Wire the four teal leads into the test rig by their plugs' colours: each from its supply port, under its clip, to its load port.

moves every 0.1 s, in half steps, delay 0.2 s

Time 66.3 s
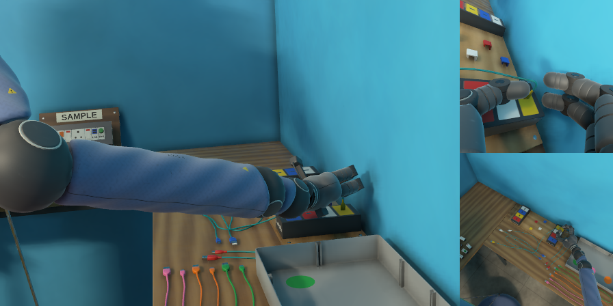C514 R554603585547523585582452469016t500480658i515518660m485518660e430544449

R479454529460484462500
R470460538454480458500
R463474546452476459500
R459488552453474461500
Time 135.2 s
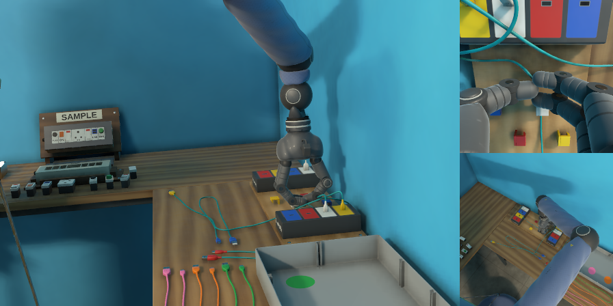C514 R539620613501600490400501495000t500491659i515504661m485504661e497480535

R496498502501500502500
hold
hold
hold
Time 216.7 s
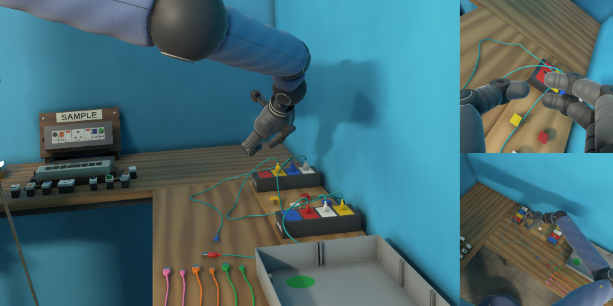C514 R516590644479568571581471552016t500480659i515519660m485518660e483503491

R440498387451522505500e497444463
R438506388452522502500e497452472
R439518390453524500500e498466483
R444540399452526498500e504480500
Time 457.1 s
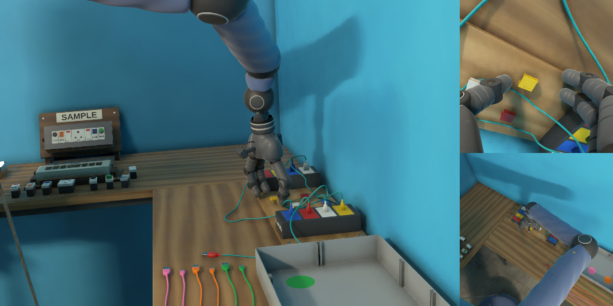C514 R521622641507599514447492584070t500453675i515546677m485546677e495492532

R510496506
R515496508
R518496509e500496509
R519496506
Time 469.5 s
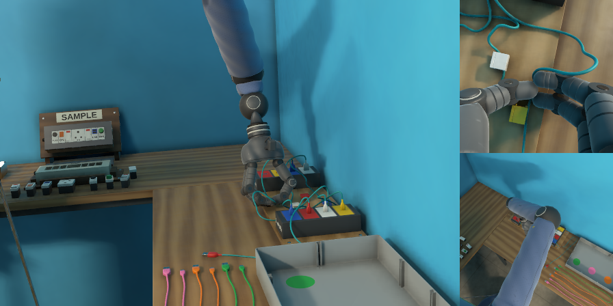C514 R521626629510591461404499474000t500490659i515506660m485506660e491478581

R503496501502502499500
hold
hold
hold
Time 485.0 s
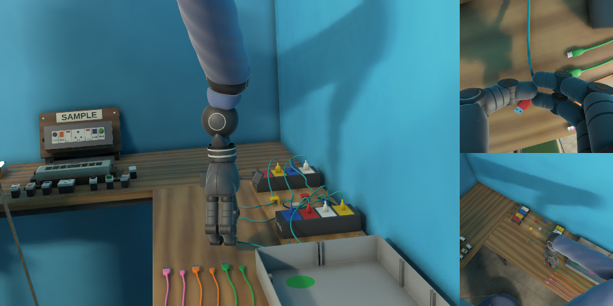C514 R492622564498600493477493403000t500490659i515504660m485505660e485473482

R442440514513522507500e475480447
R422456520515528508500e472494440
R412476530518530509500e473510451
R413488545518530513500e478524462
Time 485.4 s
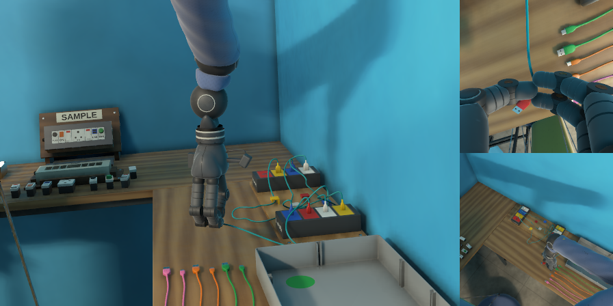C514 R484611566495600500467498406000t500490658i515504660m485504660e482469475

R425486561518530513500e485524476
R452486577517530516500
R475482591517530516500
R493480600515530517500
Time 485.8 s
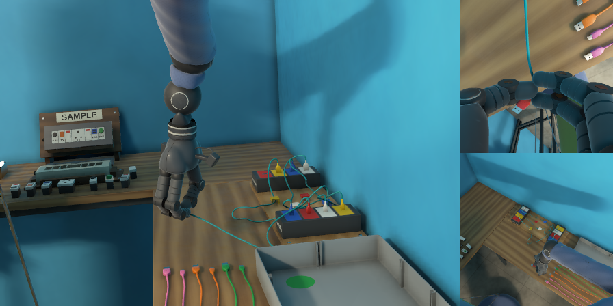C514 R467608576489598514447506416000t500490658i515504660m485504660e479472469

R501480598515528517500e511520521
R505480598516528519500e511522526
R503480597516528519500e508526520
R502480596515528520500e508530525
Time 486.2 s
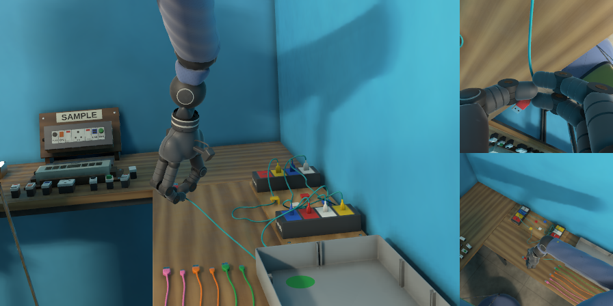C514 R466604596481594527429506430000t500490658i515504660m485504660e481476474

R503482589514526518500e506528521
R503486568512518514500
R500490545507512510500
R500494522
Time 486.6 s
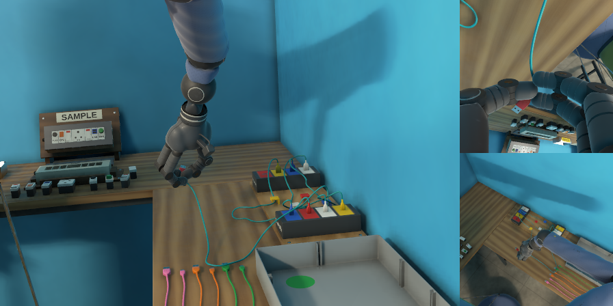C514 R466600616475588540417501445000t500490658i515504660m485504660e484481481

hold
hold
hold
hold
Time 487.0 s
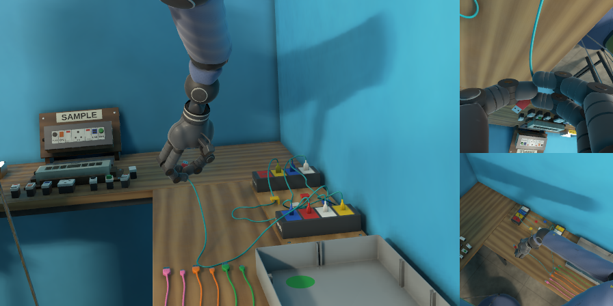C514 R467600620474587542415500448000t500490658i515504660m485504660e484483483

hold
R499484503501514506500
R503470505502532513500
R513460516502550521500
R527462531502564530500
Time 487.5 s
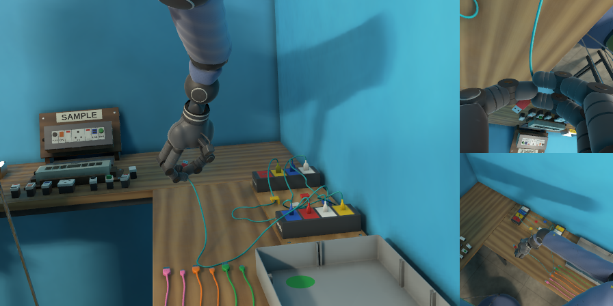C514 R467599620474586544413498451000t500490658i515504660m485504660e484484482

R539472545504570538500e484532481
R544488551505570540500e486540491
R548496554507568544500e487548496
R545498553508566546500e485554497
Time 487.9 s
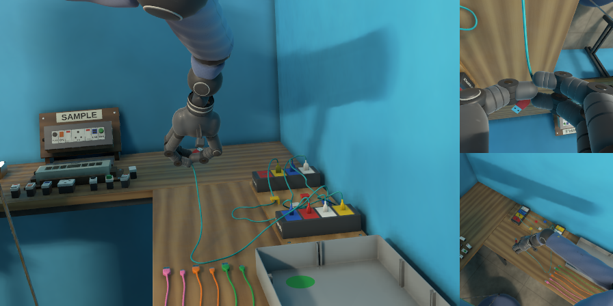C514 R472592626477580555403479491000t500490658i515504660m485504660e480488476

R546498551509564547500e483558497
R546498551509562549500e483556497
R547498552511560553500
R548498554510558555500
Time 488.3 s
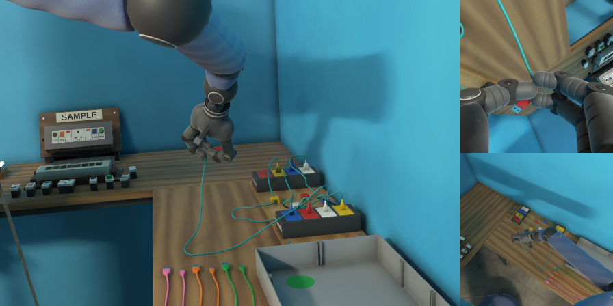C514 R483591637481571568422447534000t500490658i515504660m485504660e478498476

R545498553512556559500
R546498555513554561500
R545498553513550561500
R546498555514548562500e482566527
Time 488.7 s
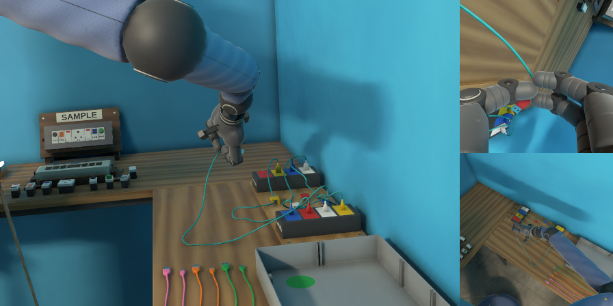C514 R492590647485561578462424553000t500490658i515504660m485504660e475510479

R546500555516544566500e480568531
R547500552517542568500e478572536
R545498553517540568500
R543498554517536568500
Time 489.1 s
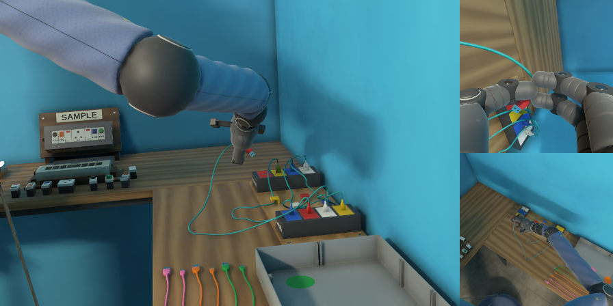C514 R504590660489546588527416547000t500490658i515504660m485504660e472524485

R543498554517532568500
R539498550516528566500
R528498537512520550500
R517498525509512531500e488530529
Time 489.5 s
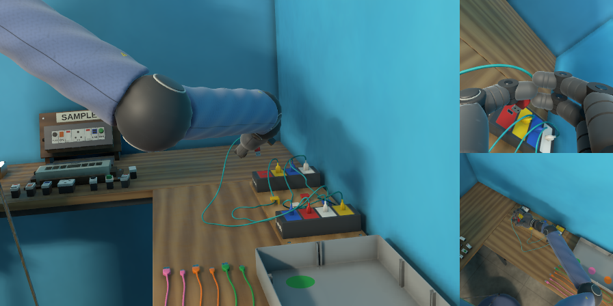C514 R513590670493532594570435528000t500490658i515504660m485504660e467539495

R508496512506506515500e497512515
R500498504
hold
hold
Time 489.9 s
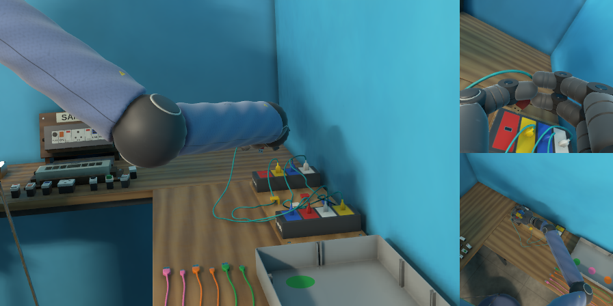C514 R520589677495523597591461514000t500490658i515504660m485504660e464546501

hold
hold
R494522492512492485500
R491546482524484472500
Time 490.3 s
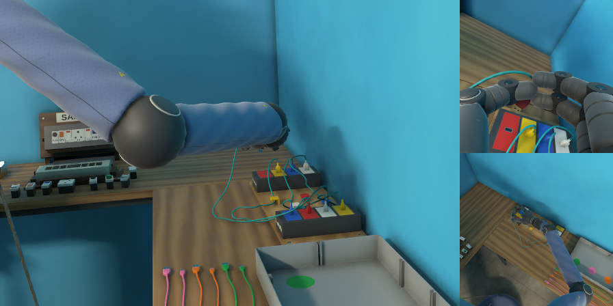C514 R520589677496522597591461513000t500490658i515504660m485504660e464547501

R493558481527480468500
R497546490522484473500
R497534504514490484500
R498520514
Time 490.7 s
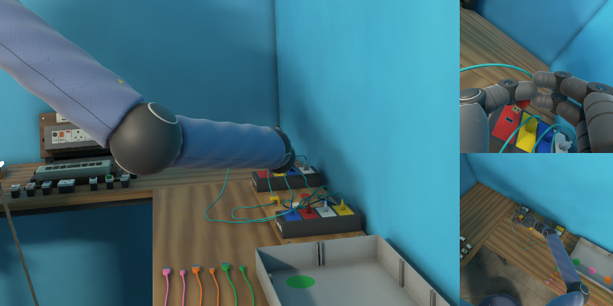C514 R519598674488509599581443515000t500490658i515504660m485504660e462550503

R499508512
R500504504
hold
R496498502
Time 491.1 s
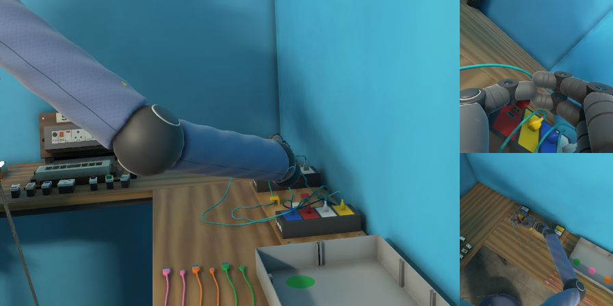C514 R519602675485505599577439515000t500490658i515504660m485504660e462552509

hold
hold
R498500501
R499502498
hold
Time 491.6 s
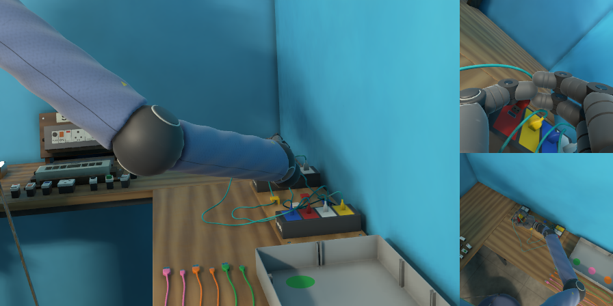C514 R519603675485505599578439515000t500490658i515504660m485504660e462552509

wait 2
R496500502
hold
R496500502
hold
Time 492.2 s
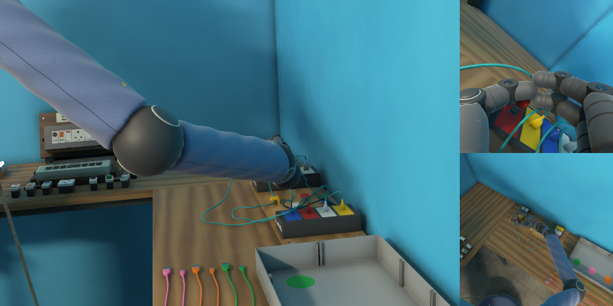C514 R519603675485505599578439515000t500490658i515504660m485504660e462552509

hold
R498498501
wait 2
R498500501
R498502501
R498504501
R498504501
